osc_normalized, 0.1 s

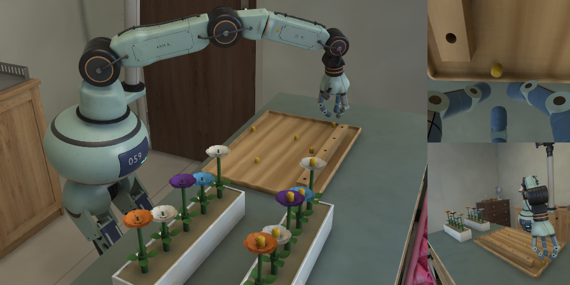R 568 443 57, 4 17 -98, -86 51 5, 21, tips 0 -18 147, 16 9 147, -16 10 147. Base. Camera 918 -985 699, -44 77 -46, 87 48 -3

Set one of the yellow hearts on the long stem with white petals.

[0.000, 0.000, 0.000, 0.000, 0.000, 0.000, 0.70, 0.000, 0.000, 0.000, 0.000, 0.000, 0.000, 0.000, 0.000, 0.000, 0.000, 0.000, 0.000]
